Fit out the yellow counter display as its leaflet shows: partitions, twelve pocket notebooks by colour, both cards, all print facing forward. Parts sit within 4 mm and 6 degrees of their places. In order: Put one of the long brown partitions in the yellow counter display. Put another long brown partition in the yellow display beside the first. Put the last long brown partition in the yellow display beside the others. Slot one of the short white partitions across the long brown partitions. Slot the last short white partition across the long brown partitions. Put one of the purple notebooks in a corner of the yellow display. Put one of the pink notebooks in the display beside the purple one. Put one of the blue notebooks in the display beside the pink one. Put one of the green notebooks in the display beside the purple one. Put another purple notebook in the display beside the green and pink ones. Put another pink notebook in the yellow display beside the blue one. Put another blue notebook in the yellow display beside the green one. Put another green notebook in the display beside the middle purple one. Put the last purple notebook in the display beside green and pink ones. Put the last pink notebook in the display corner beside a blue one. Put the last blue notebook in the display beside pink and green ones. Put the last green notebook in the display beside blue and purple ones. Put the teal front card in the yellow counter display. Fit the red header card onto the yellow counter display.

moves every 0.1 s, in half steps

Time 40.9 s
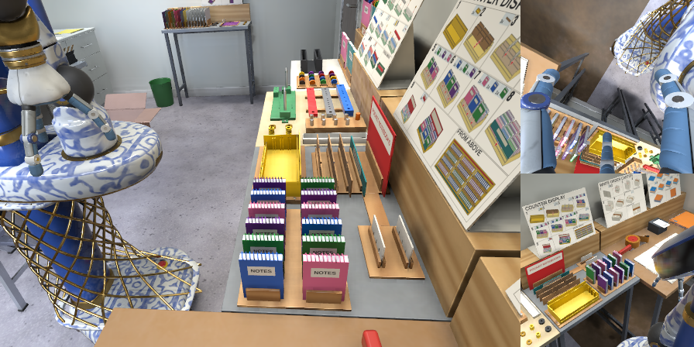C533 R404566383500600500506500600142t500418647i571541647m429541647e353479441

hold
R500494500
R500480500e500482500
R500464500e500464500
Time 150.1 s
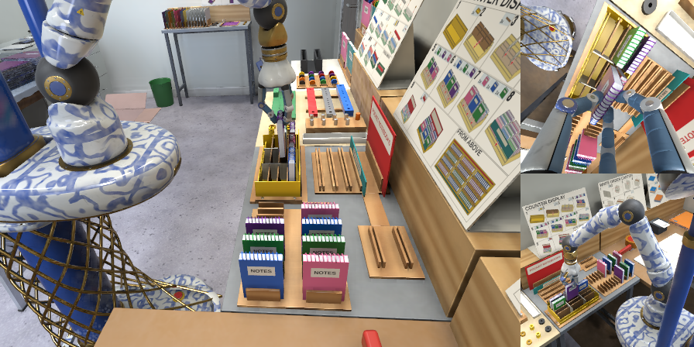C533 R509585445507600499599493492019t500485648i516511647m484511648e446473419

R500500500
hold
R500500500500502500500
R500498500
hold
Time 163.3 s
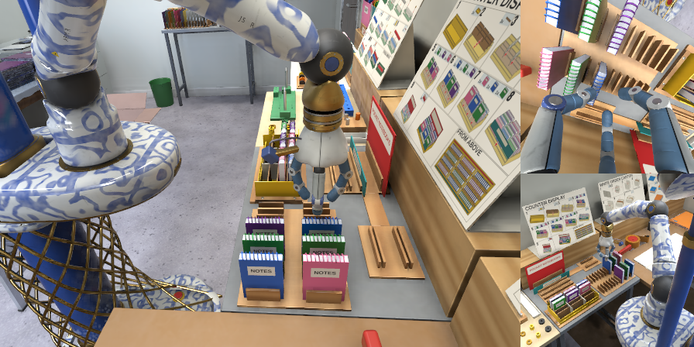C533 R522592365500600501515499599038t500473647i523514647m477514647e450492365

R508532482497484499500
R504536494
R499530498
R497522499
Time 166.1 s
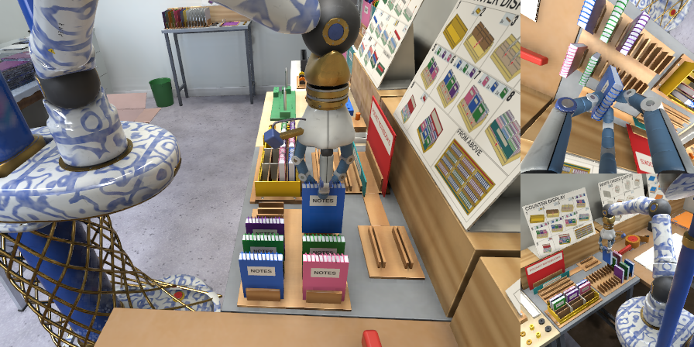C533 R523578362500600500509500600020t500486648i516511647m484511648e446488367

R495432526501512502500
R487460559503526501500
R480482594503542501500
R477494618503552501500
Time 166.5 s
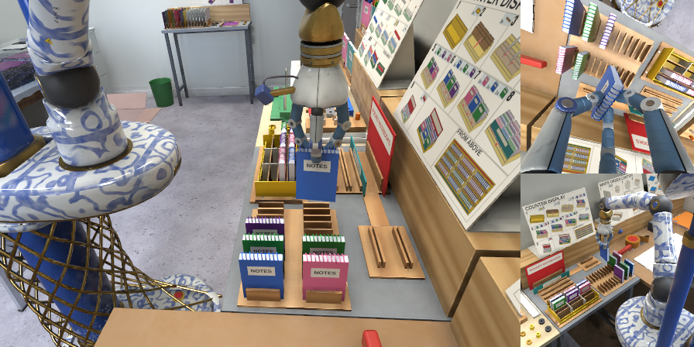C533 R521568371500600500522499598020t500486648i516511647m484511648e443481373

R473500625502556499500
R472500628504558498500
R470500629504558500500
R473500630504558500500
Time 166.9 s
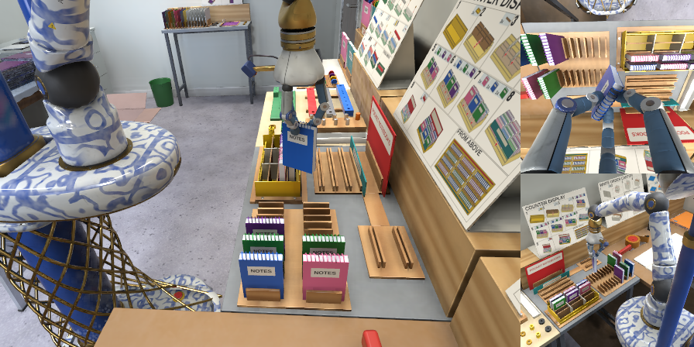C533 R516568400502600502563497578020t500486648i516511647m484511648e441473387

R473500630502558499500
R472500628502558499500e497486555
R472500628504558498500e500492552
R472500628504558498500e501494556
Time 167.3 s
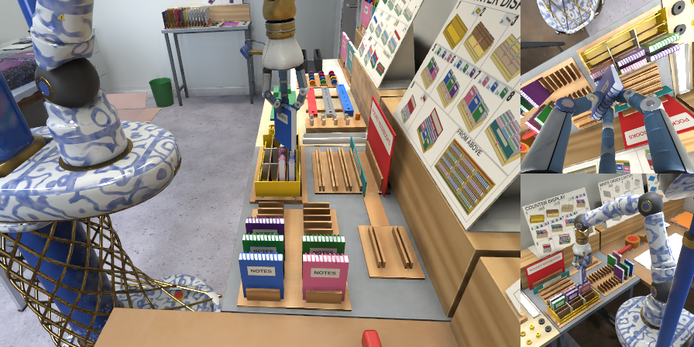C533 R510569428504600501589496545020t500486648i516511647m484511648e440470400

R473500630501558497500e505496559
R474502627501558497500
R475506618501554497500
R480512605501546497500
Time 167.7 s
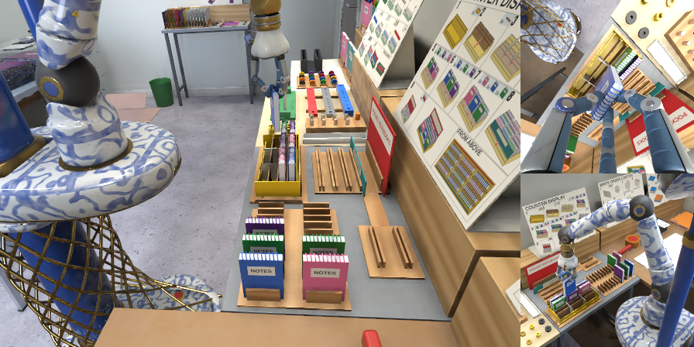C533 R505569454506600499600494505020t500486648i516511647m484511648e442470413

R490536571502530499500
R501560539502514499500
R507562517
R504552509
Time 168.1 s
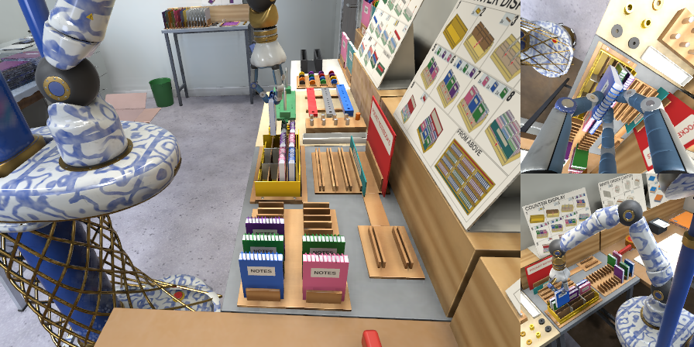C533 R505580465507600499599493491020t500486648i516511647m484511648e449474420

R502534506
R503518501
R502508499
hold
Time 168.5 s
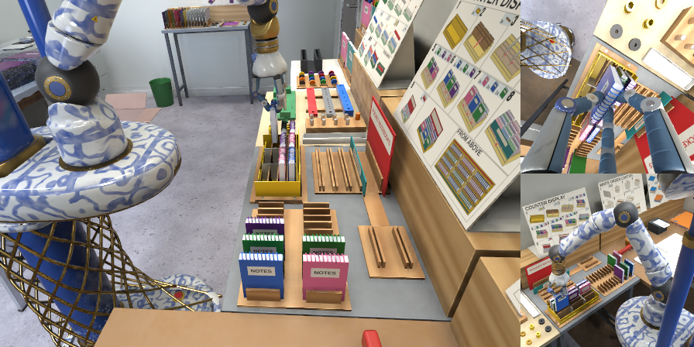C533 R505585466507600499599493491020t500486648i516511647m484511648e452477421

R500500500
hold
hold
R496506500502500495500
R493512499504500490500
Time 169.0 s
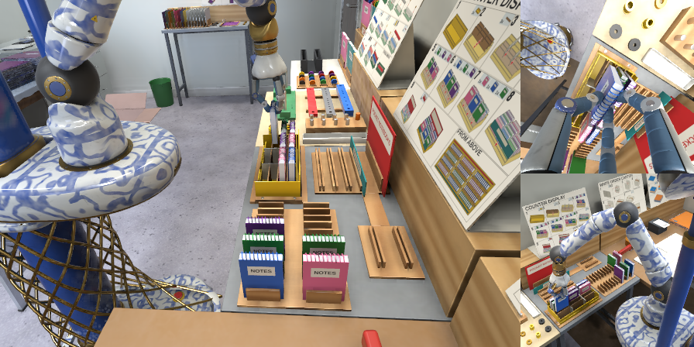C533 R505586466509600500599492491020t500486648i516511647m484511648e451476421

R494514496
R497514497
R499514498
R499512498498500501500
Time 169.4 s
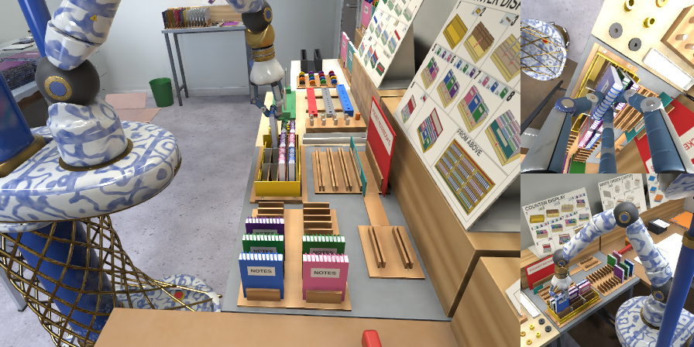C533 R504589465512599501599488491020t500486648i516511647m484511648e451476421

R498516501496500500500
R499524503
R502532504
R502536504
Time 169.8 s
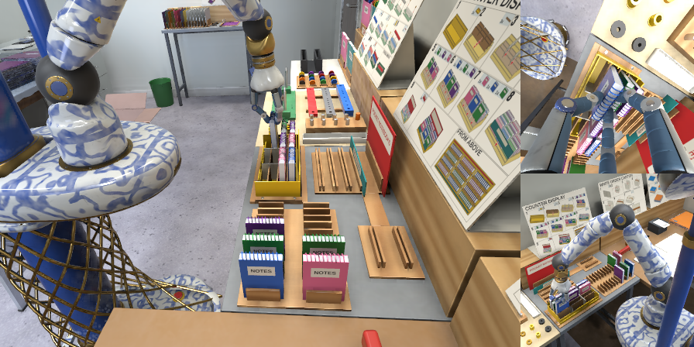C533 R504595466512599499599488491020t500486648i516511647m484511648e453478424

R501534502
R501528502
R500522500e514514503
R502516499e511510500
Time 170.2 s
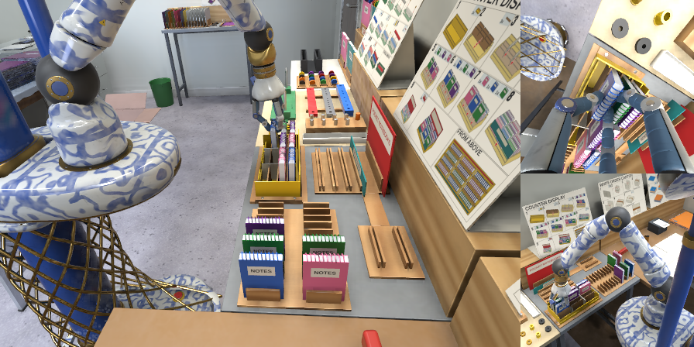C533 R505601466512599499599488491020t500486648i516511647m484511648e456481425

R499508498e506506500
hold
hold
hold
R500504500t500501499i497495498m503495498
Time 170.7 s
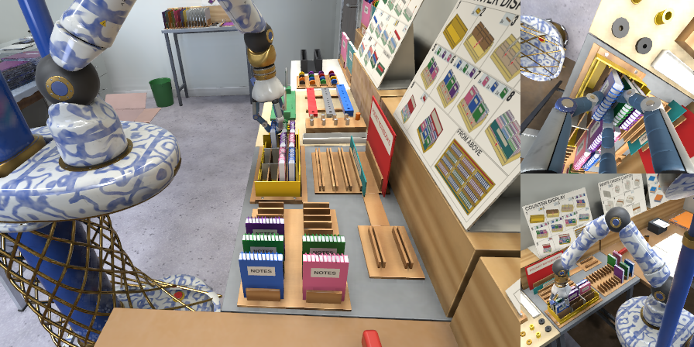C533 R505601466512599499599488491020t500486647i516511647m484511647e457482425

Rt500501500i499500500m501500500
R500504500498500501500t500499500i501501500m499501500
Ri502501500m498501500
R499496498t500499499i503501500m497501500
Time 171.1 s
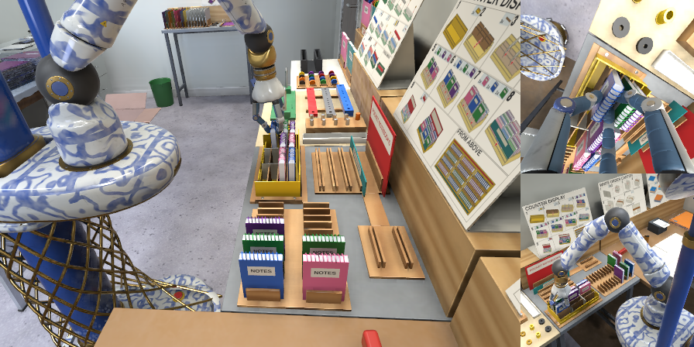C533 R505602466512599498599488492022t500483648i516513647m484513647e457482426

R499486498t500498499i504501500m496501500
R500464500t500490499i509503500m492502500
R500448496500498500500t500490499m493502499
R498450464501486502500t500493500i505501500m496501500
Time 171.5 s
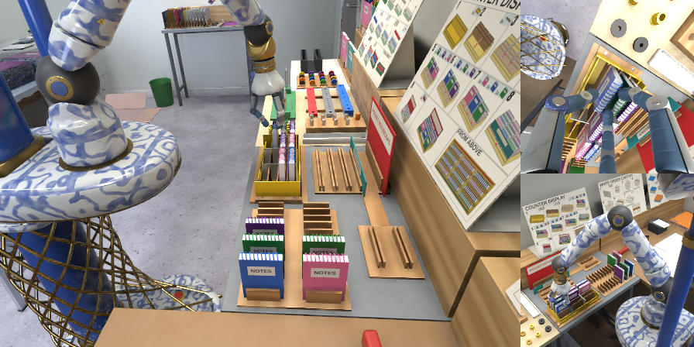C533 R505595466512599498599488492037t500475647i524515647m477514647e454479424

R495464431501472502500t500498500i500499499m500499499
R494482396502460504500i498498499m501499500
R492494376500450504500
R492500365500446504500
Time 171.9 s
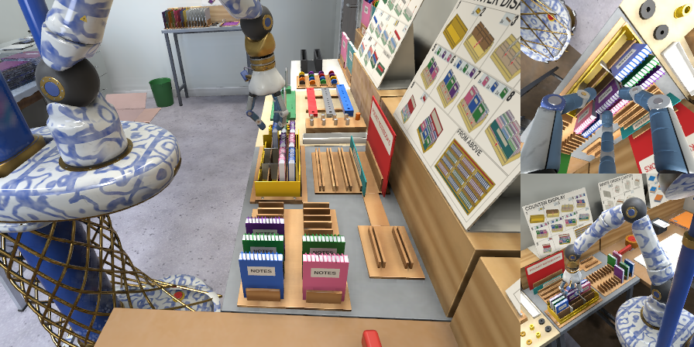C533 R503590446510599502598490519038t500473647i524514646m477514647e449474409

R492500363498446505500
R492500365497446503500e474500411
R490500366497446503500
R490500366497446503500
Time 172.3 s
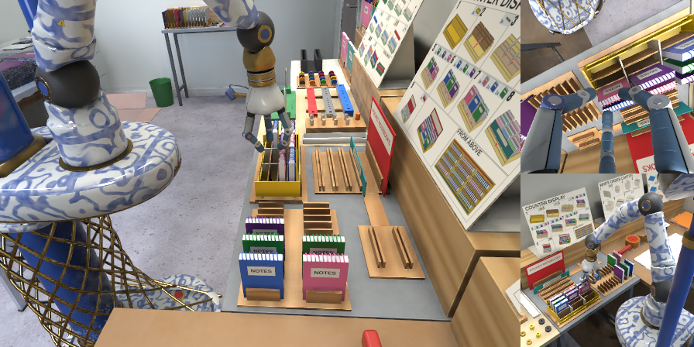C533 R501591422507600504586492551038t500473647i524514646m477514647e443473391

R490500366497444503500
R492500365495444504500
R491500367494446502500
R493500367494446502500
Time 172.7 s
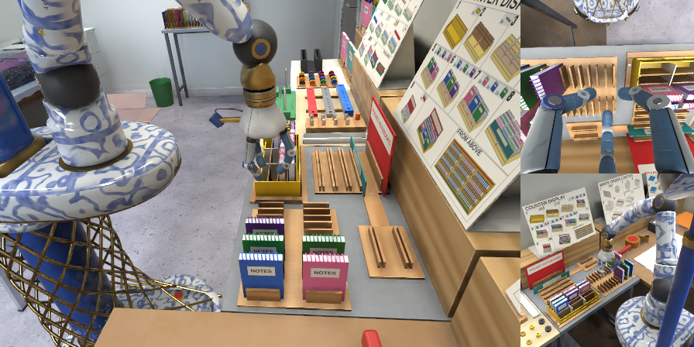C533 R499591390502600504555496583038t500473647i523513646m477514647e436476375

R491500367494446502500e471528430
R492502369494448502500
R492504376496450500500
R493514403496460500500
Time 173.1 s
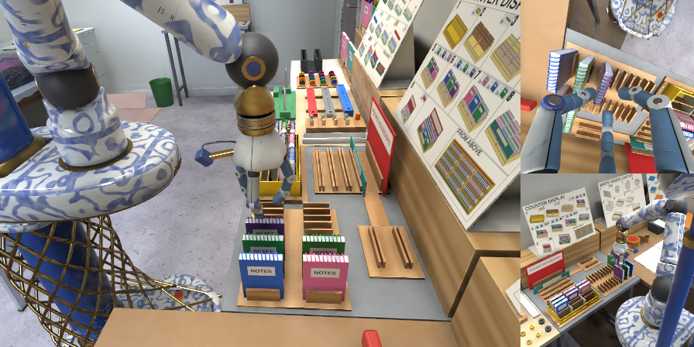C533 R497591365500600502524498597038t500473647i523513646m477514647e429482361

R495524441496476500500
R499534472496488500500
R501536491
R500530500
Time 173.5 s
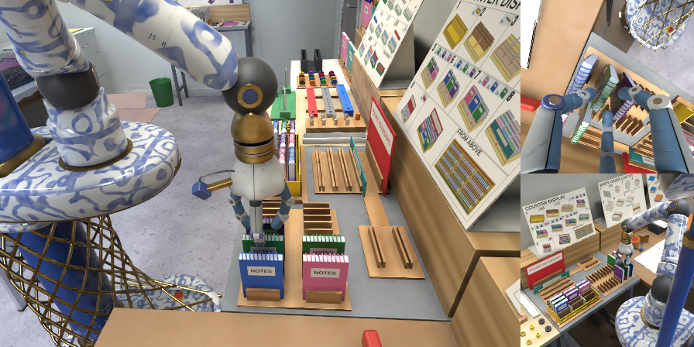C533 R496597354500600500508500600038t500473647i523513646m477514647e430487356

R499520498
R501512497500500500500
R501508497
R500504500
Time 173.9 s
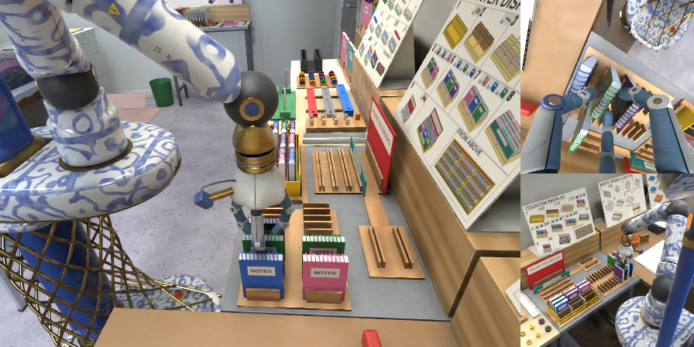C533 R496601353500600500508500600038t500473647i523513646m477514647e431489355

hold
hold
hold
Rt500505502i496498501m504497501
hold
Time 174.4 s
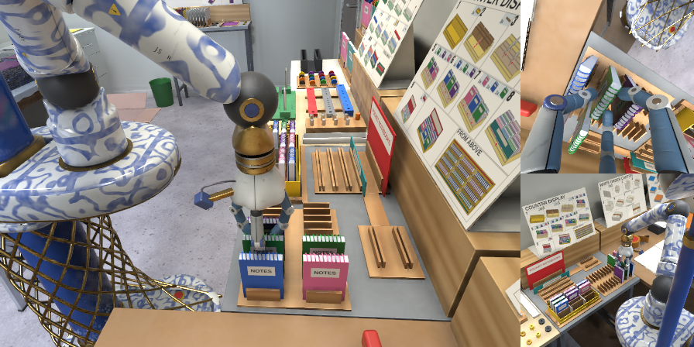C533 R496601353500600500508500600034t500475648i522513647m479513648e432488355

Rt500505501i496498501m505497500
Rt500509499i494497499m506497499
Rt500509498i495497499
Rt500508498m503498499
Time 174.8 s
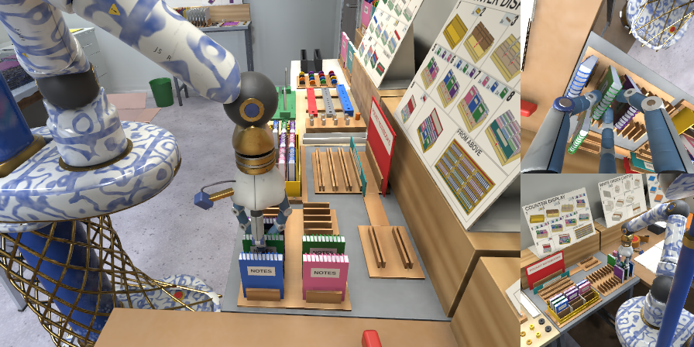C533 R496601353500600500508500600022t500483648i517511647m484511647e432488355

Rt500510497i496496499m503496498
Ri495494499m505494498
Rt500510497i495493498m506492497
Rt500512496i494491497m506491497
Rt500513495i494490496m506489496
Rt500515493i495489496m505489496
R500496500
R500472500
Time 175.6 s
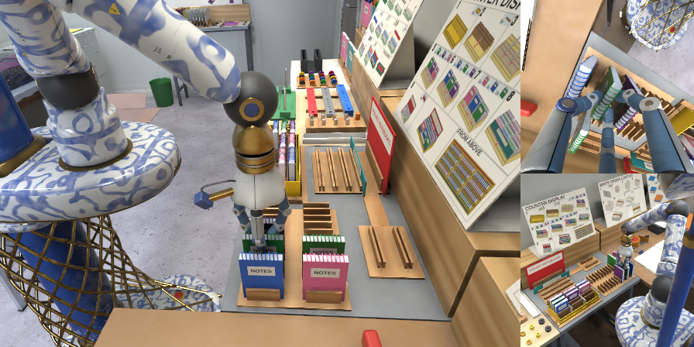C533 R496600353500600500508500600019t500484649i516510648m485510647e431488355

R500442500
R500412500e467466520
R500394500e462462524
R500392500
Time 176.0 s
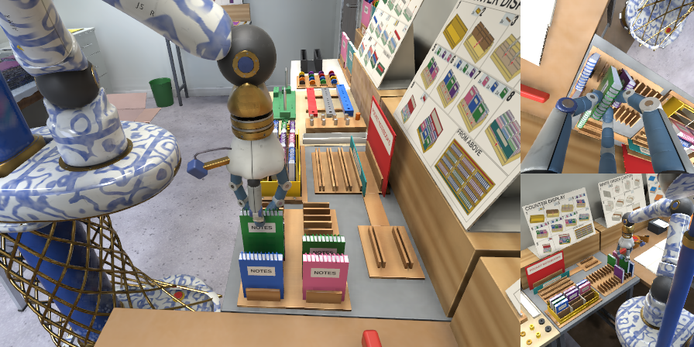C533 R496587353500600500508500600019t500484649i516510648m485510647e425481360

R502404504501502502500
R501432528503516501500
R503462559503530501500
R506484595503548501500
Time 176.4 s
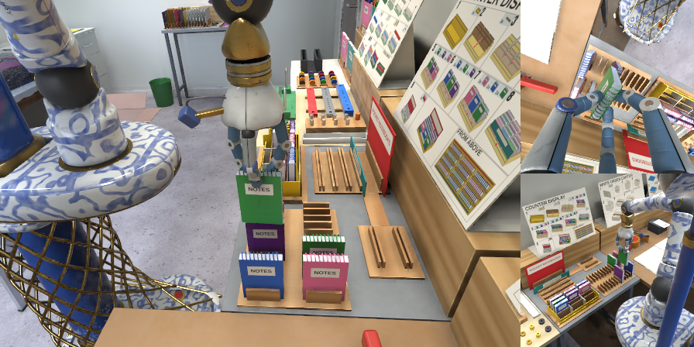C533 R496569359500600500519500598019t500484649i516510648m485510647e422474368

R508494620503560501500
R508500631504566498500
R506500631504566498500e514478561
R506500631504568498500e515484557
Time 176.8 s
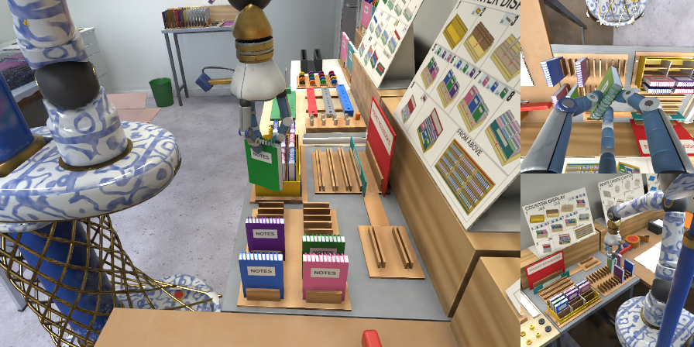C533 R498568382501600501556498583019t500484649i516510648m485510647e425468382

R506500631504568498500
R506500631504566498500
R506500631504566498500
R508502631503566497500
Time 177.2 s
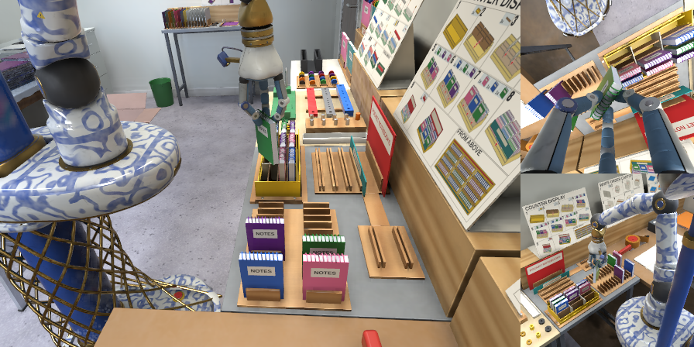C533 R500569413504600501591496542019t500484649i516510648m485510647e429466394

R508502631503566497500
R507504623501562497500
R507514607501554497500
R507538575501536497500e548520522
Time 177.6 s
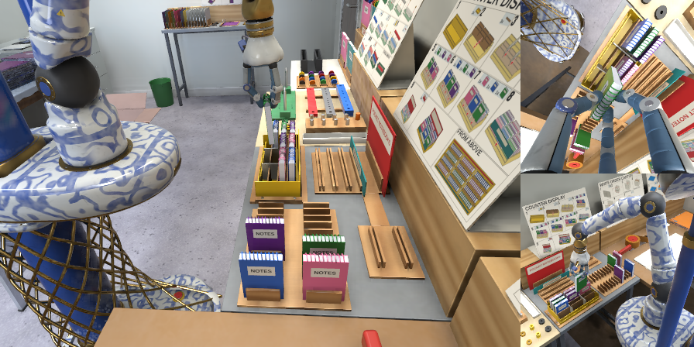C533 R501570439506600499600494498019t500484649i516510648m485510647e436467404

R508558542501516497500
R508562519502504499500
R506552510
R504534505
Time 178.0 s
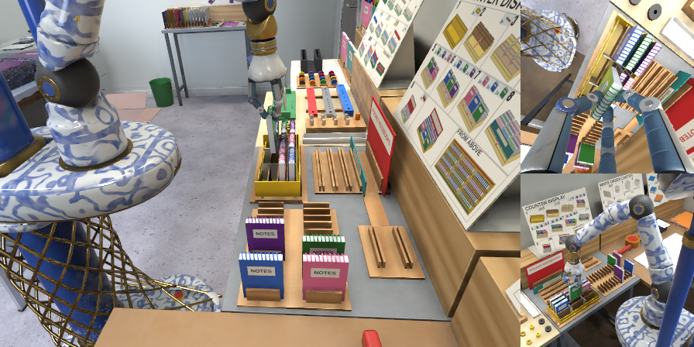C533 R503582445506600499599494491019t500484649i516510648m485510647e446473406

R501518502
R500508500
hold
hold
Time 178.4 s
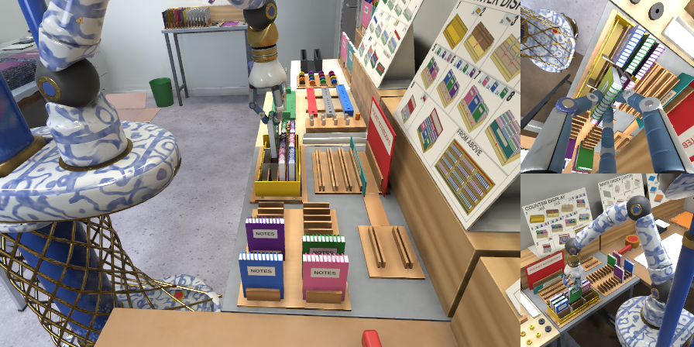C533 R503585445507600499599493491019t500484649i516510648m485510647e448474406

hold
hold
R499506498
R497514499
R497524499
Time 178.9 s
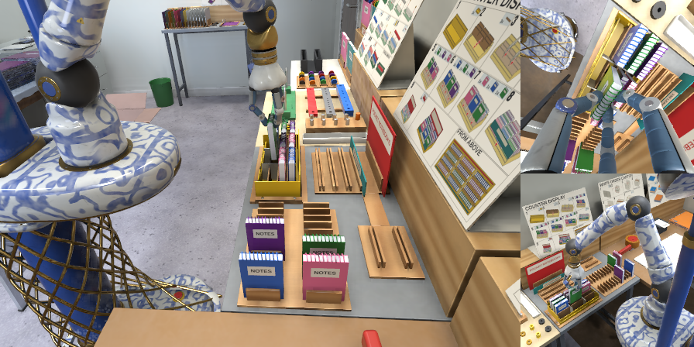C533 R503587445507600499599493491019t500484649i516510648m485510647e448474406

R497530499
R499538498
R500544500
R501544502
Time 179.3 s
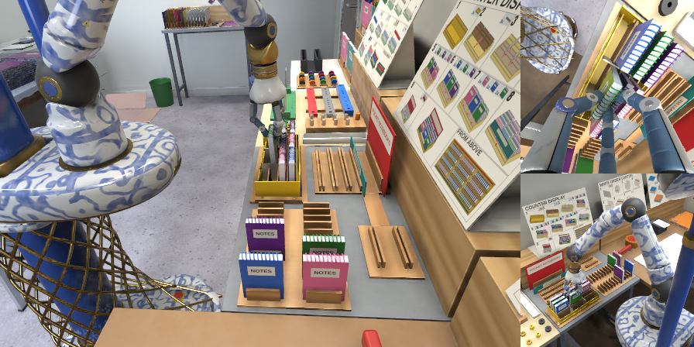C533 R503596445506600499599493491019t500484649i516510648m485510647e453477407

R502538499
R502530499
R500520500
hold
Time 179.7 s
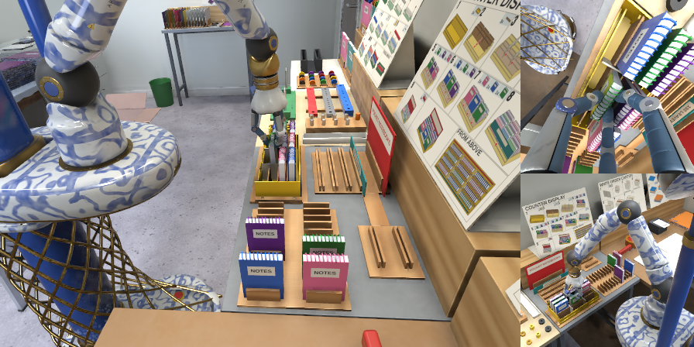C533 R504601445507600499599493491019t500485649i516510648m485510647e457480409

hold
Rt500507496
Rt500510494
Rt500509495i496494497m504494497
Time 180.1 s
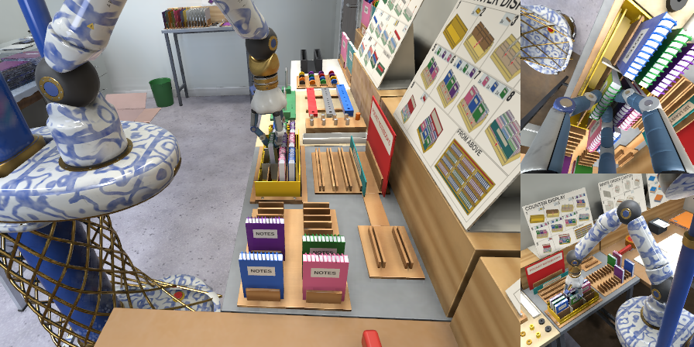C533 R503601445507600499599493491019t500483648i516509647m485509647e457480409

R499504498t500505499i499499500m501499500
Rt500501500i501502500m499502500
R500504500t500500501i502501500
R500502500t500499500i503501500m497501500
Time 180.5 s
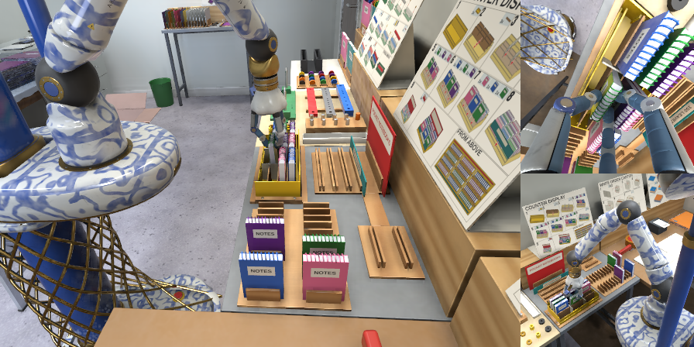C533 R503602445507600499599493491021t500482649i516511647m485511647e457480409

R500496500t500498499i503501500m497501500
R500486500t500494499i506502500m494502500
R502466499t500489499i508504500m491504500
R501448493500496500500t500493499i506503500m493503500
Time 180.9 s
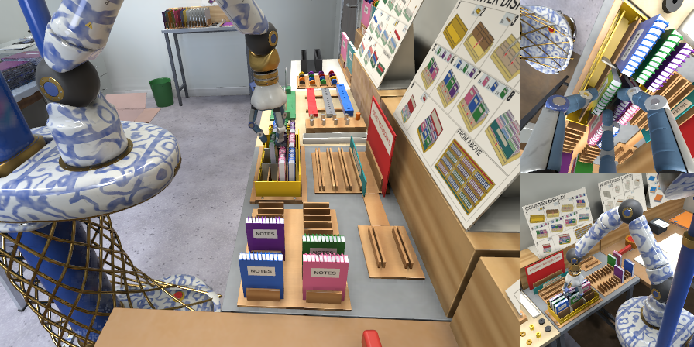C533 R504599445507600499599493491034t500476648i522513647m479513647e455479408

R498450468501482502500m498501500e469478461
R496464437501464502500i500499499m501499500e469484441
R493482403501446502500t500501499i498499499
R491494383499434503500
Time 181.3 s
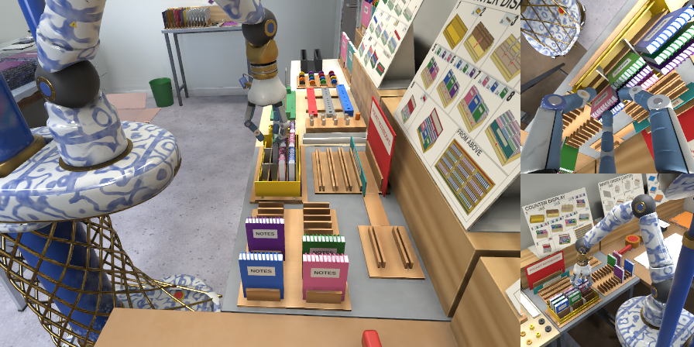C533 R503591433506600501599494515039t500473647i524514647m477514647e448475398

R491500372499430503500i499499500
R493500371499428503500
R490500370497426503500e468516411
R491500372497426503500e467522414
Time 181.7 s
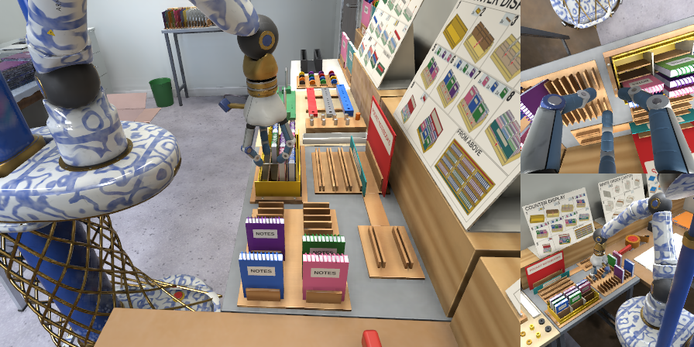C533 R500590402503600503573496568037t500474646i523513647m477514647e441476380

R491500372496428502500e463524420
R491500372496428502500
R490502375496428500500
R492504380496432500500
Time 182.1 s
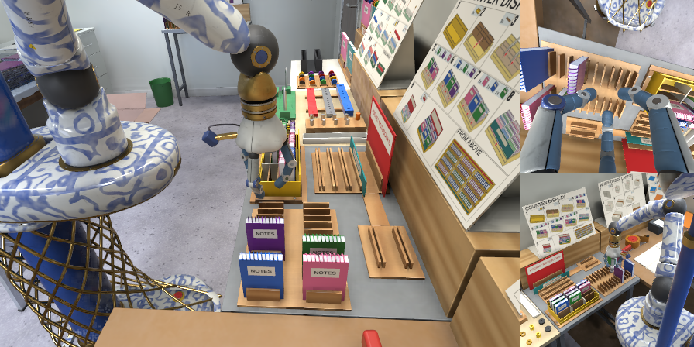C533 R498591376501600502529498596037t500474646i523513647m477514647e432482363

R493514410496448500500
R496524443496468502500
R498534475496484502500
R501536491
